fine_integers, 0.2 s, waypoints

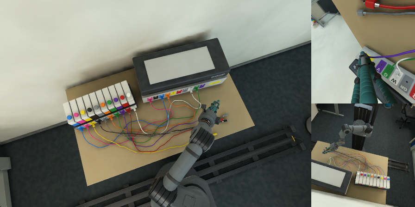R 505 -391 104, 51 -74 -44, -26 36 -90, 15. Base. Camera 315 97 1303, 26 -8 -96, -32 -95 -1
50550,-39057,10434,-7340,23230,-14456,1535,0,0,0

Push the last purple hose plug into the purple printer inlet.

53030,-37524,10245,-10423,20944,-12997,47,2,28,1
